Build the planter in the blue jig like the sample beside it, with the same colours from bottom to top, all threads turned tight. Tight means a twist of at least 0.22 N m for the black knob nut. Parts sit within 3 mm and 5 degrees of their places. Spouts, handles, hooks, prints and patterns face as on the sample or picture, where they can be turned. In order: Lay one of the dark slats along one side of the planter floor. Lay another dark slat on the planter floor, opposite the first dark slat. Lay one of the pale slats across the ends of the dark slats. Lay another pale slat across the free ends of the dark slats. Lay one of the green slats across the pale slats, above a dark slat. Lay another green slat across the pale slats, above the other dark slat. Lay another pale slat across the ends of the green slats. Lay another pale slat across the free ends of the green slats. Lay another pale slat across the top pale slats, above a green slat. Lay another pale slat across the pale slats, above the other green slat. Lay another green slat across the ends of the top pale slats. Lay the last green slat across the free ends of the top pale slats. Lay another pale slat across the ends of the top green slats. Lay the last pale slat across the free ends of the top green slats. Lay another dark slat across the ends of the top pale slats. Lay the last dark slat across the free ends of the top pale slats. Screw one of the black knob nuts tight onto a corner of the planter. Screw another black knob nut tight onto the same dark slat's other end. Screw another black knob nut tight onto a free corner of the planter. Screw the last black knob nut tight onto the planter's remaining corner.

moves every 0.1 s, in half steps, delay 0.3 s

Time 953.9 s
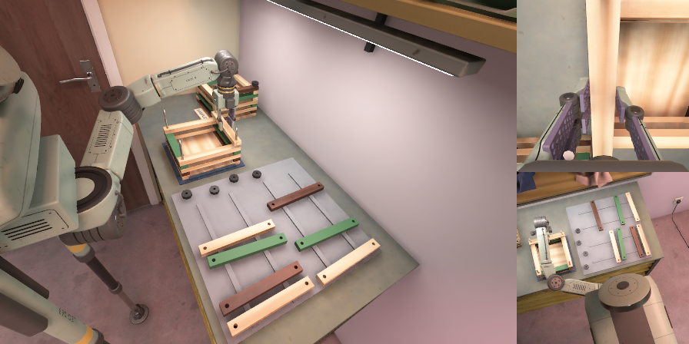C544 R478638461500600500413500452029e401602421

hold
R500502500500500500510
R500502500500500500508
hold
hold
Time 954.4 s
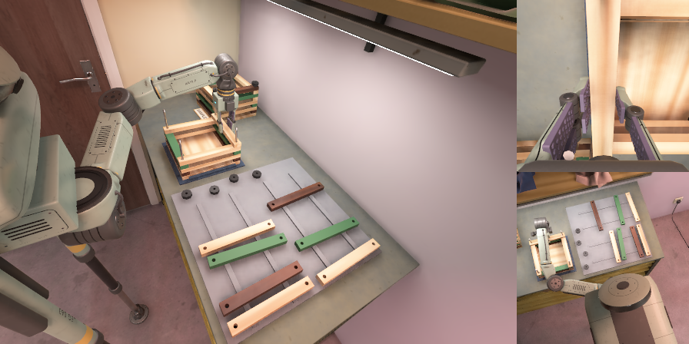C544 R478639461500600500413500451029e401602421

R500494500
R500484500
R500466500
R500446500e512470493
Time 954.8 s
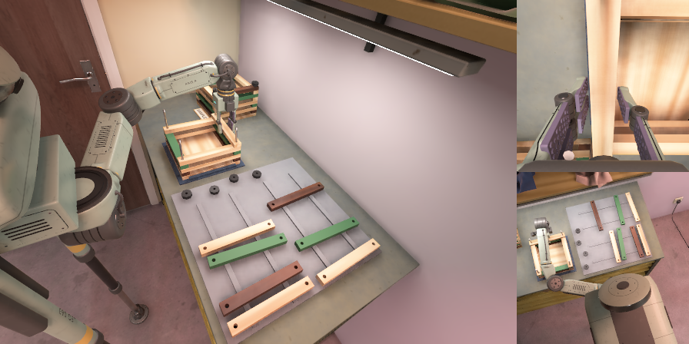C544 R478640461500600500413500451037e401602421

R503426492500502500500e517458489
R506410480500506500500e519452486
R512412457500512500500e514456486
R519430428500520500500e506464487
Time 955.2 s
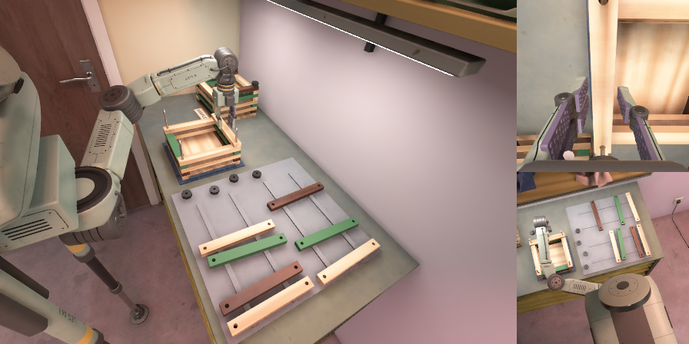C544 R478631461500600500413500452037e404597419

R524460406500526500500e498480492
R527482395500528500500e496490495
R529498392499530502500e498498499
R529508392497530501500e506502502
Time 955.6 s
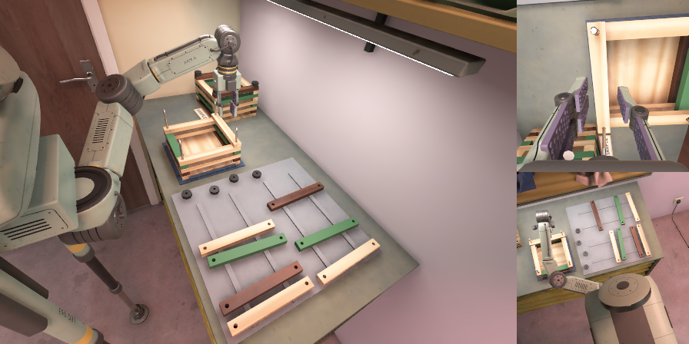C544 R482614449500600501408501462037e405589417

R530514390497530501500e511504502
R529518392497530501500e517504504
R529520392498530499500e523506506
R529526392498530499500e528508504
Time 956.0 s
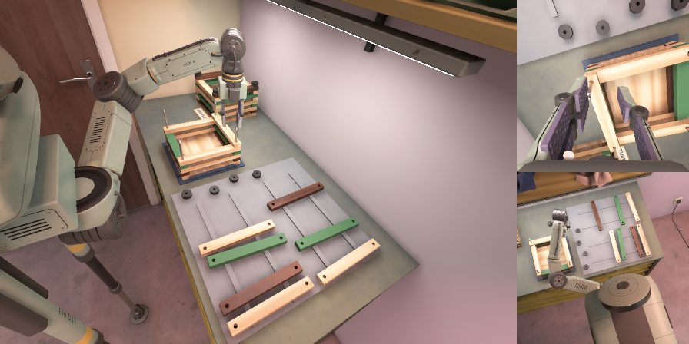C544 R488614426500600501401500483037e406589417

R530532390498530499500e535508504
R528532394497530501500e543508504
R528534394497530501500e551506503
R529534395497530501500e556504499
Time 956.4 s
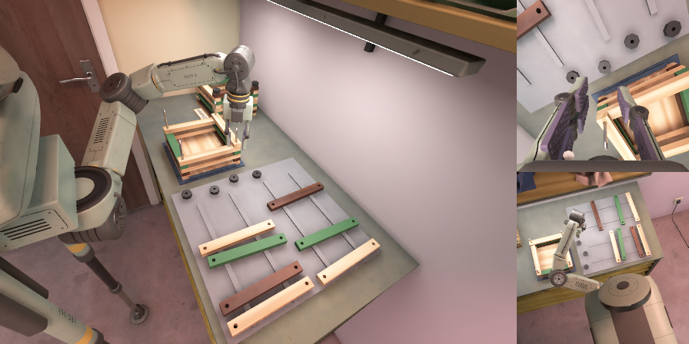C544 R494618403500600501400500505037e411589417

R529534395498530499500e563504496
R529532395500530500500e568500492
R527530398500530500500e573500488
R528532396498530499500e576502483
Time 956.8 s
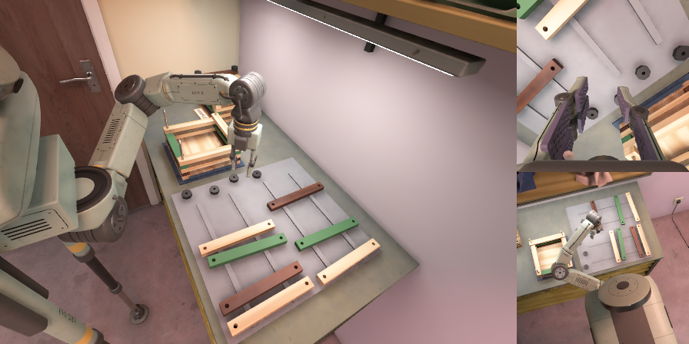C544 R500625380500600500404500527037e424590417

R528534394498530499500e581504480
R528532396498528499500e584502472
R528530396498530499500e585502466
R527530398498530499500e585502458
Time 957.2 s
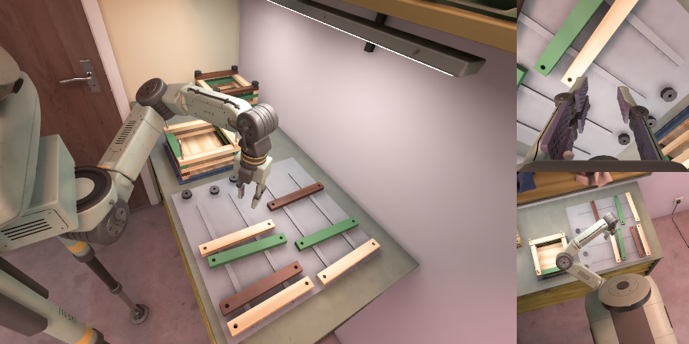C544 R506632357500600501412500548037e440590413

R528532396498530499500e587504452
R529532395498530499500e591508443
R529532395498530499500e587510438
R527530398498528499500e579510435
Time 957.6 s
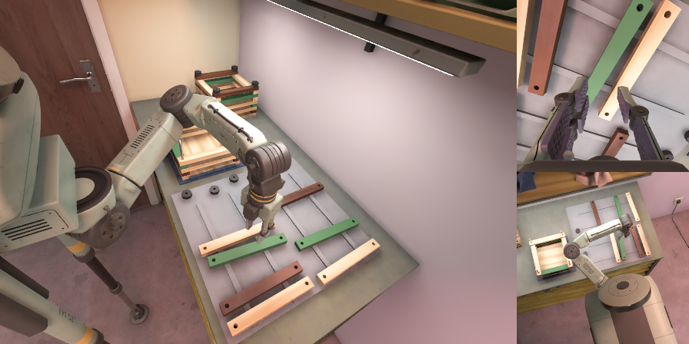C544 R512639335500600501425499566037e459590404

R524528406498526499500e571514437
R522524423498522499500e557514444
R517520442498518499500e539508456
R510512463498510499500
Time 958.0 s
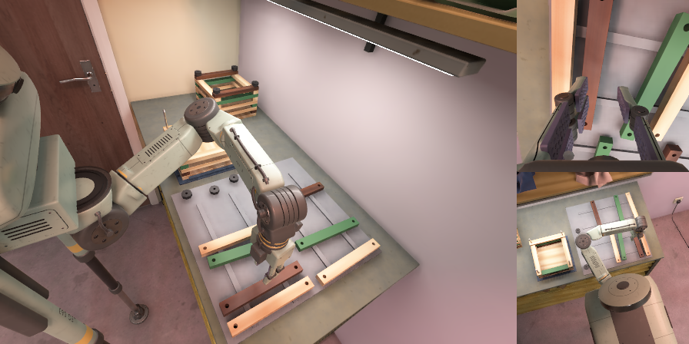C544 R518646312500600500441499581037e477592390

R506506480498506499500
hold
R501500498500500500500
hold
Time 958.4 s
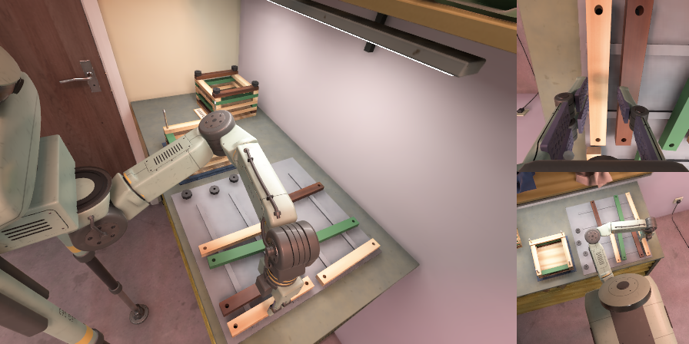C544 R521649301500600500451500587037e483593383

hold
R499504502
R499512502
R498524499
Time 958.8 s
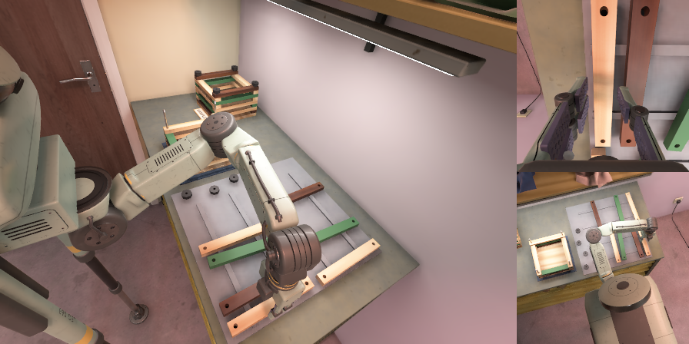C544 R521650301500600500451500587037e484594383

R498534499
R500540500
R500536500e503512502
R500528500
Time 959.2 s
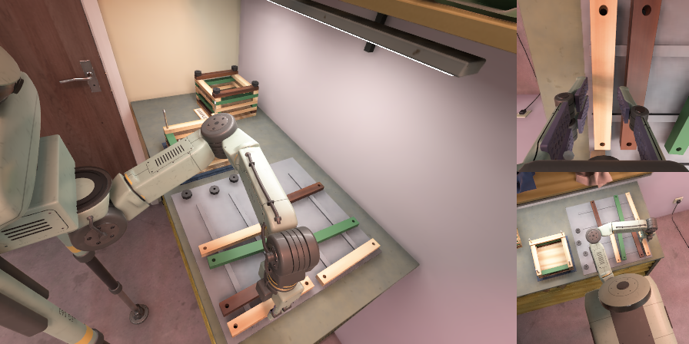C544 R521653301500600500451500587037e484596383

R500518500500500500482
hold
R500504500
hold
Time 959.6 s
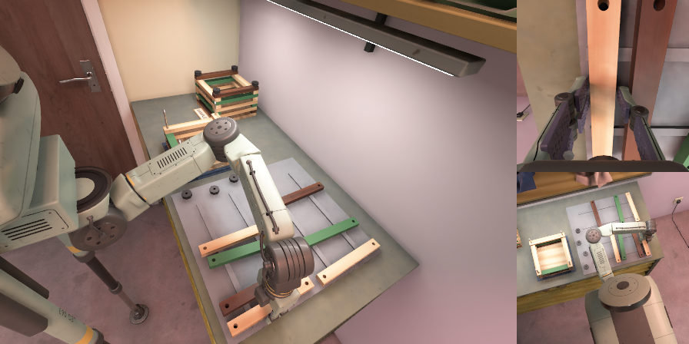C544 R521660301500600500451500587037e485598384

hold
hold
hold
R500492500
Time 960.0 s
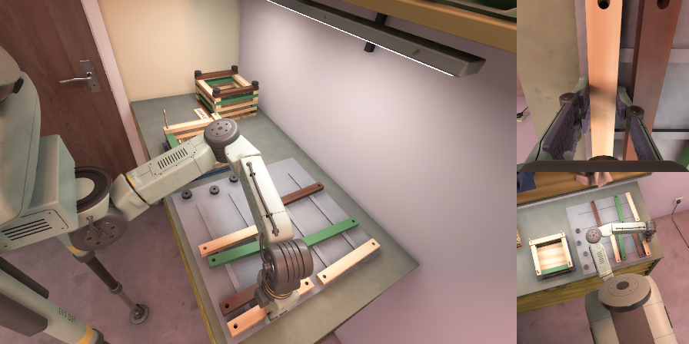C544 R521661301500600500451500587029e485599384

R500478500
R499456502
R494438508500496500500e485470504
R477434535500488500500e463462526
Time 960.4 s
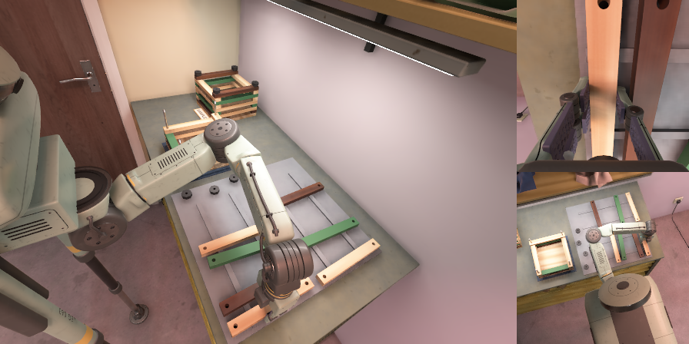C544 R521660301500600500451500587029e485598384

R459442562500480500500e441466552
R449450579500474500500e428474565
R445456586502470501500e420478567
R441458588502468501500e411482565
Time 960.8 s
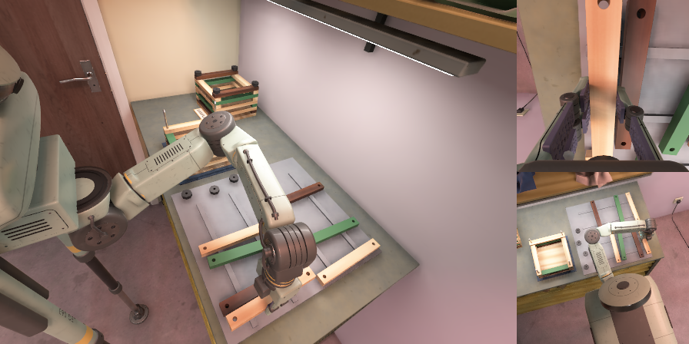C544 R517647306500600500446500584029e477591390

R441458588501468503500e404486561
R441458588501468503500e400490556
R444458588501470503500e400494549
R443458589502470501500e396496544
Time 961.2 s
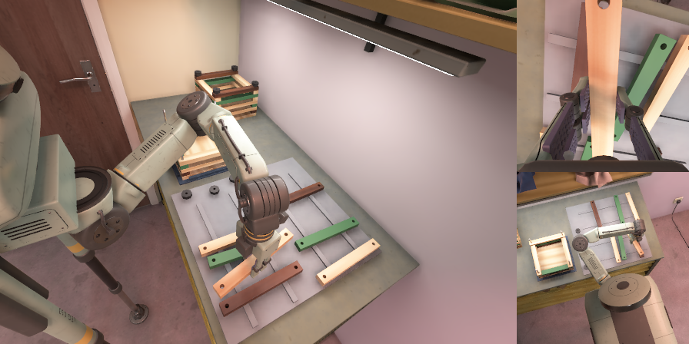C544 R505638324501600500429501571029e458587404

R441458588502468501500e395502538
R441460588502468501500e395506531
R444460588501470503500e398508523
R444460588501470503500e400510517
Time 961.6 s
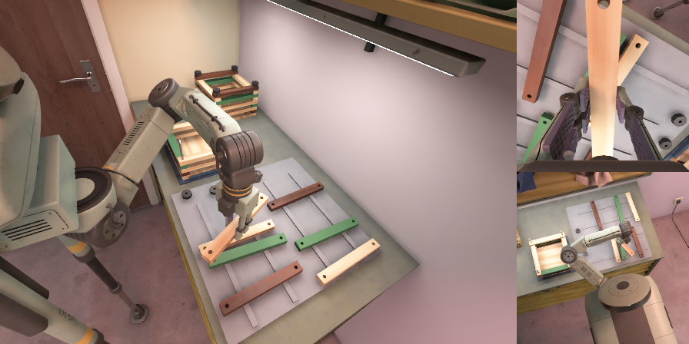C544 R493629343501600500415501553029e436587413

R444462588501470503500e402510509
R441466588500468500500e397512503
R440472590500468500500e384496487
R441482593502470501500e383492477
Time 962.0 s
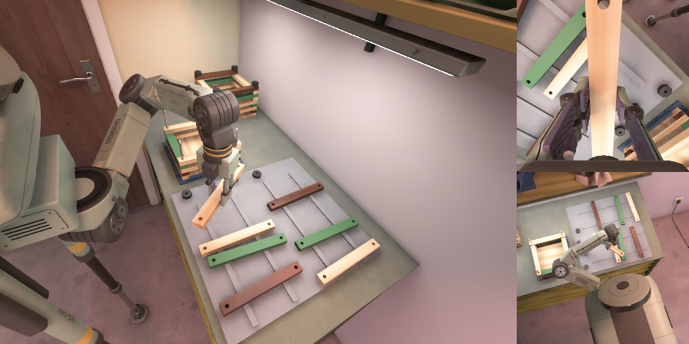C544 R481620361500600500405500532029e414589417

R438488596502468501500e382490464
R437496598502468501500e390498463
R439502594502470501500e402492456
R438506596500470500500e414502459
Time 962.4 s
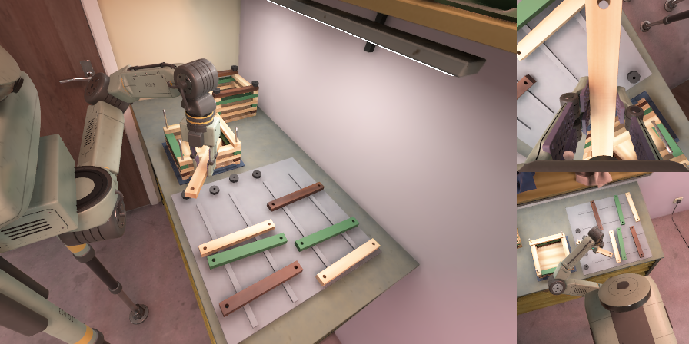C544 R468615381500600500400500510029e388589413

R438506596500468500500e425496454
R438506593502470501500e436492455
R438504593502470501500e450498464
R441504593502470501500e464510478
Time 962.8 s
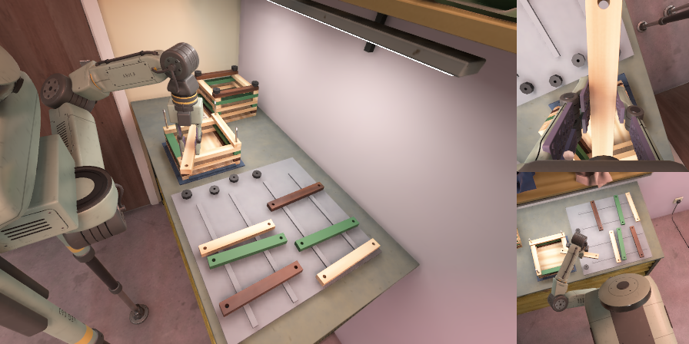C544 R455615401501600499401500487029e369589404

R442506591502470501500e473510482
R449506579502474501500e478496478
R461502563502480501500e487492484
R473500544503486499500e493498493
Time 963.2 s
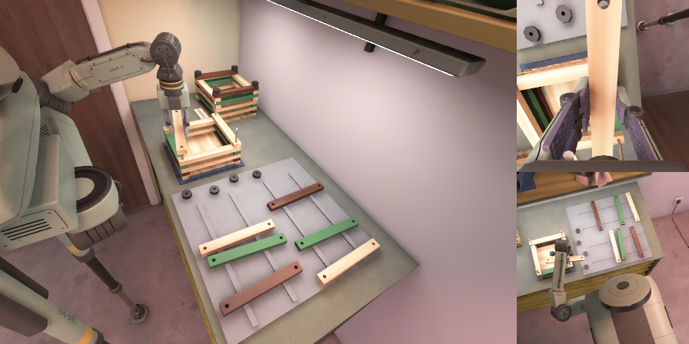C544 R442616421500600499406500465029e361590398

R485502526503492499500e497502498
R494502513
hold
R500500500
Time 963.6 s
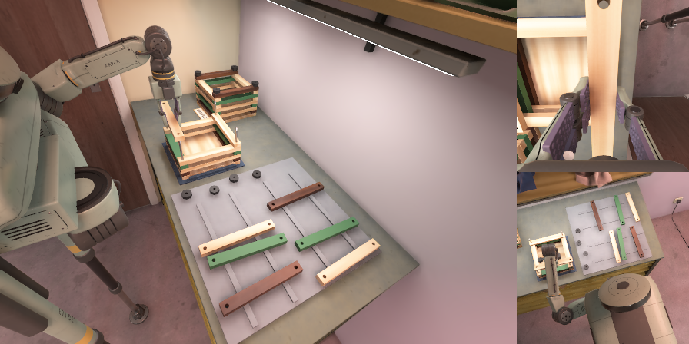C544 R434617433500600500412500452029e358590396

hold
hold
R501506498
R501514498
R500518500
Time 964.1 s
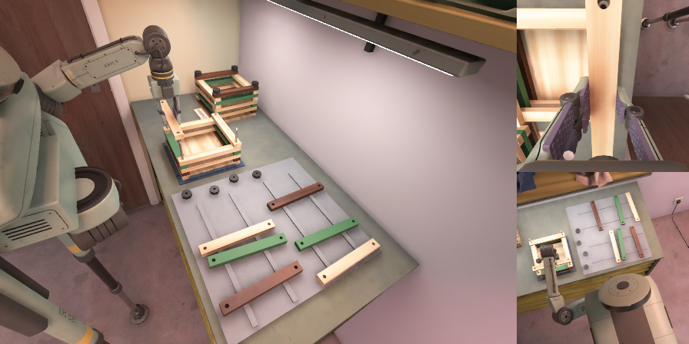C544 R433617434500600500412500452029e358590396

R500520500
R500528500
R502540501e493512500
R502556501
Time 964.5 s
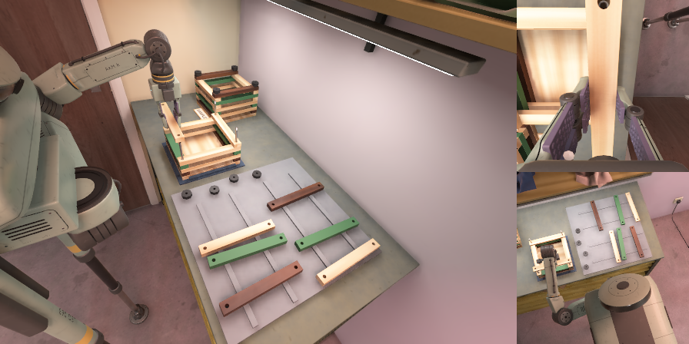C544 R433621434500600500412500452029e357592396

R501568498e487528501
R501564498e487514494
R500552500e489496488
R500534500e494494491
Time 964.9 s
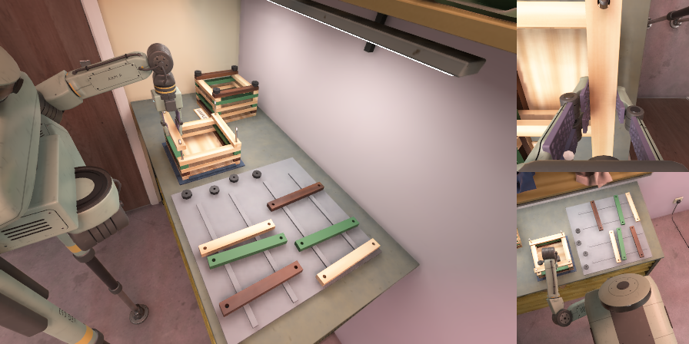C544 R434632434500600500412500452029e355597397

R500522500e498498496
R500510500
hold
hold
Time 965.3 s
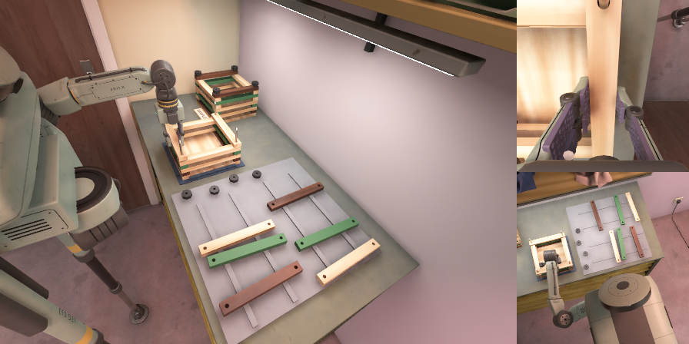C544 R434641434500600500412500452029e353596395

R500502500500500500510
R500502500500500500509
hold
hold
R500494500
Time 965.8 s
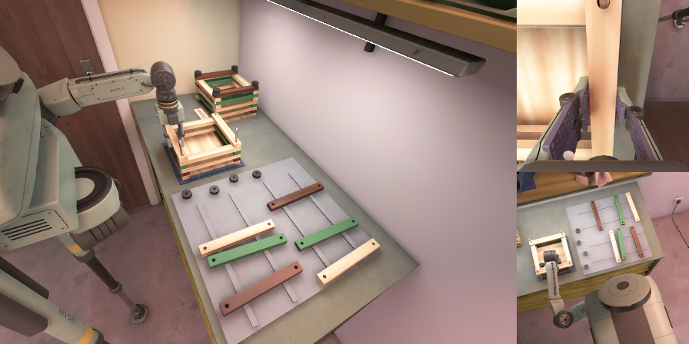C544 R434641434500600500412500452035e353596395

R500484500
R500468500
R500448500
R502426497500498500500e516460494
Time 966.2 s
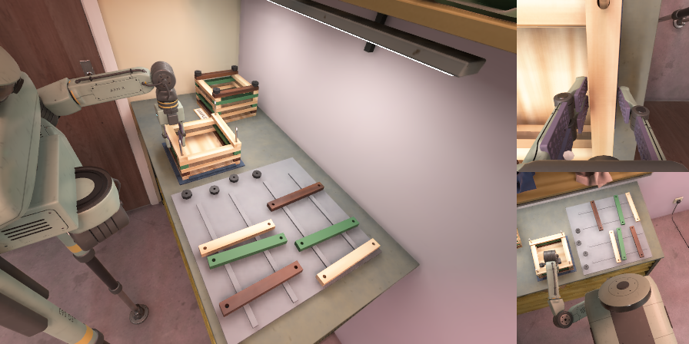C544 R434640434500600500412500452038e354596395

R509408489500494500500e522460500
R523408472499488502500e529476514
R542424448499480502500e535486523
R557450430500472500500e539492528
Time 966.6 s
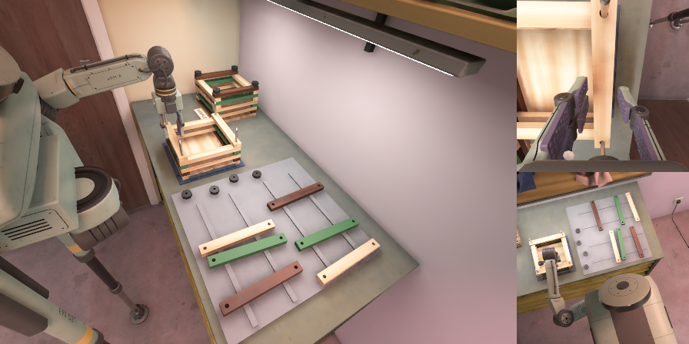C544 R434625433500600500413501450038e356590394

R567474417500466500500e543498533
R571492412500464500500e547498534
R572500414497464501500e554496534
R573502412498464499500e562494534
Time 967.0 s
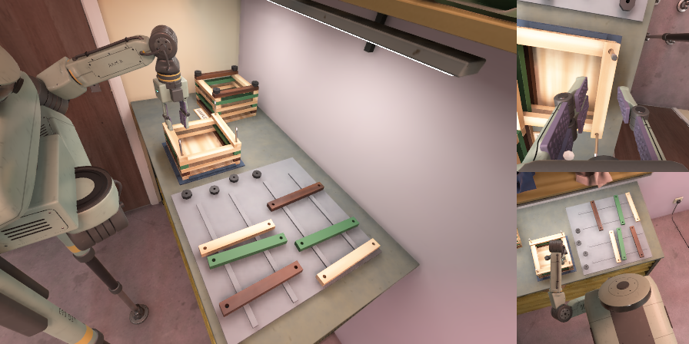C544 R445613419500600501424501435038e364587400

R571504412498464499500e570502539
R571510412498464499500e577498537
R569516414498464499500e580496532
R568524416498464499500e582492526
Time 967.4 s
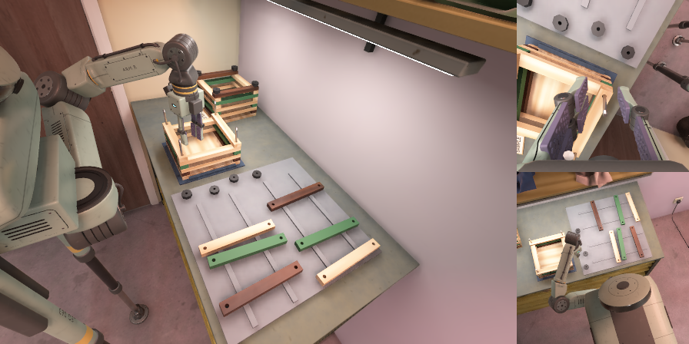C544 R460613400500600501444500417038e377586407

R567534417498464499500e577484515
R566544419498462499500e582490514
R564552422498462499500e584494511
R563556424498464499500e597508514
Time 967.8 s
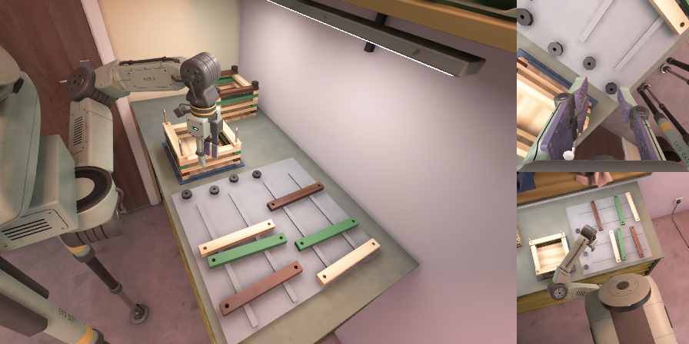C544 R475618382500600500468500405038e394583412

R563558424499464497500e606524518
R562558426499464497500e611534514
R562560426498464499500e611530502
R562560426498464499500e611534495
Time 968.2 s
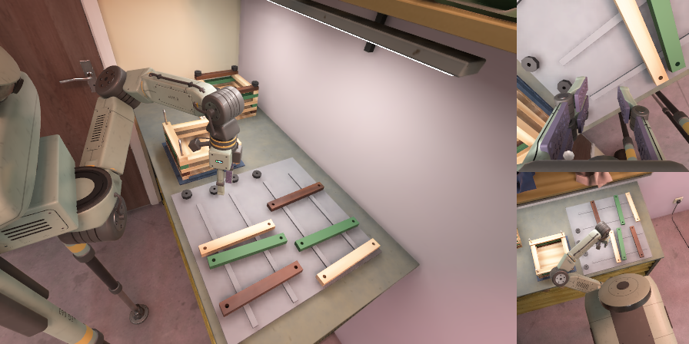C544 R488629366500600500495500400038e415585415

R561558427499466497500e602520484
R557554432499468497500e594518478
R547544445501472498500e582530482
R536534457498478499500
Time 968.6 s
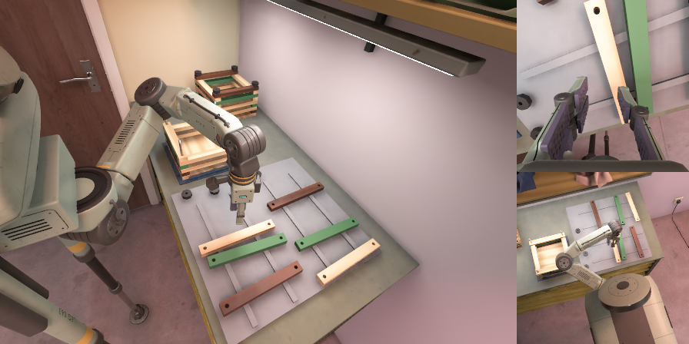C544 R501642350499600500521500402038e439590414

R522522474498488499500
R512512486499494497500
hold
R502502501500500500500
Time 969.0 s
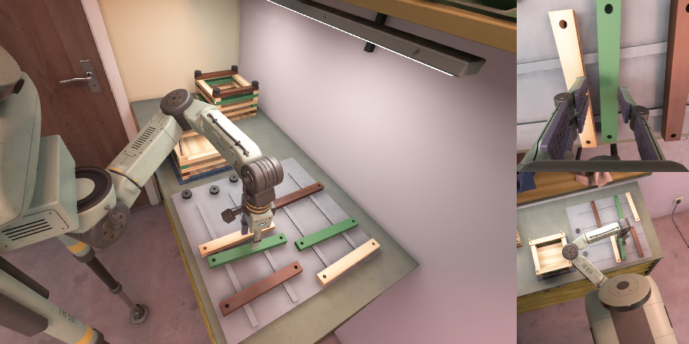C544 R509649340499600500536500407038e452594410

R499500502
hold
hold
R500506500
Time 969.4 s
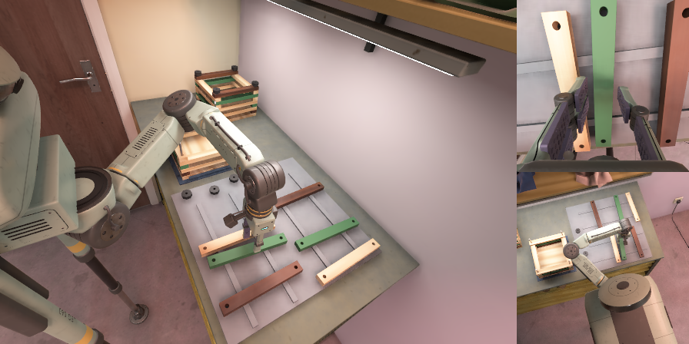C544 R510649340500600500537500407038e453594410

R500512500
R501524498500498500500
R501534498
R500540500
R500538500
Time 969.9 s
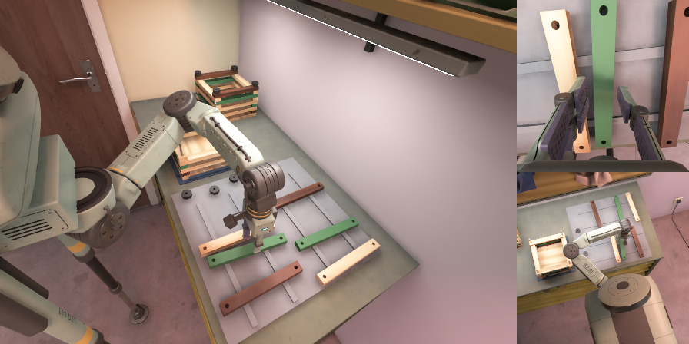C544 R510651340500600500537500407038e453595410

R500526500
R500516500
R500506500
R500502500
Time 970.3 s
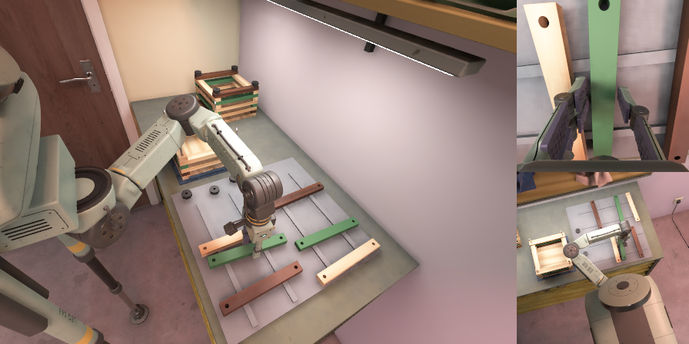C544 R510659339500600500538500407038e454599411

hold
R500500500500500500482
R500502500
hold
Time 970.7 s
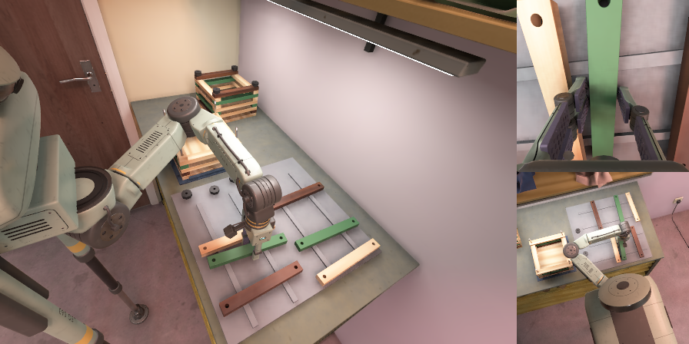C544 R510661339500600500538500407038e454599411

hold
hold
hold
hold
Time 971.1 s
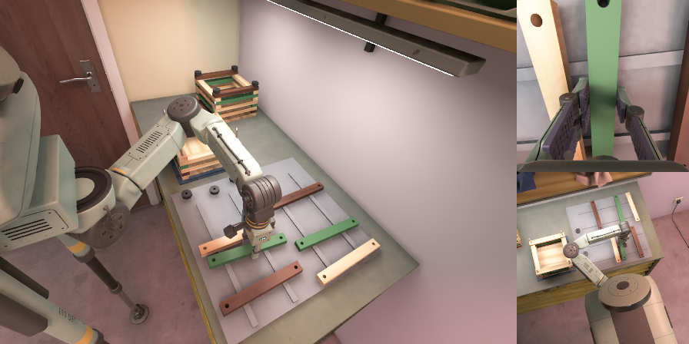C544 R510661340500600500538500407029e454600411

hold
R500490500
R500478500e495482497
R501456503
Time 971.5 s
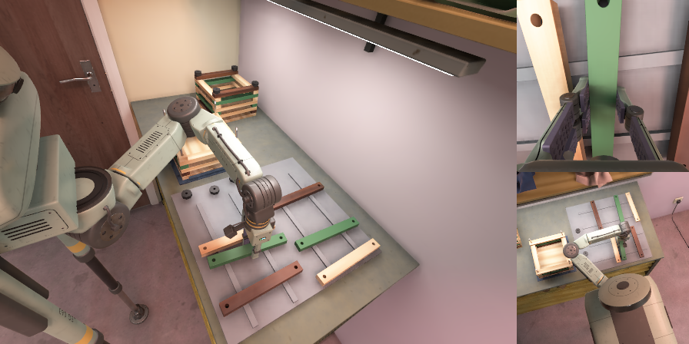C544 R510661340500600500538500407029e454599411

R496438509
R482430538
R468432565500498500500
R459440583e413492529
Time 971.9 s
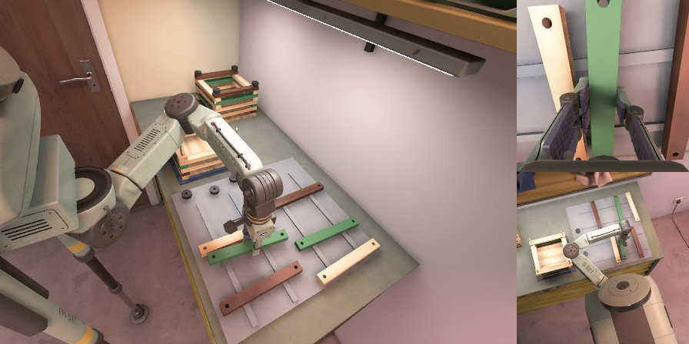C544 R509652340500600500538500407029e452595411

R454446590499498502500e407496527
R456448588501496503500
R455446593
R455448593502498501500
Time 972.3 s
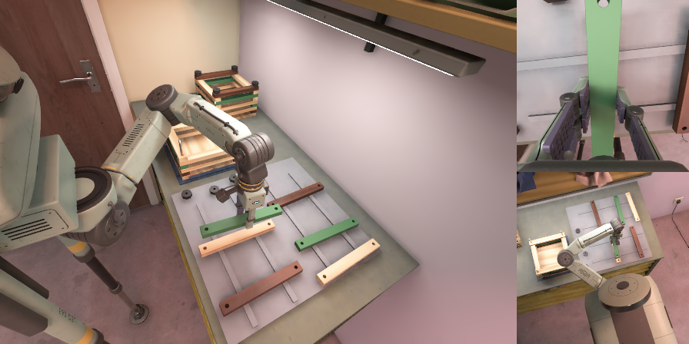C544 R501639356501600499539499408029e435594416

R458450592502498501500e415486501
R457448594502496501500e410468491
R455446593e422480491
R455452593500498500500e427482487
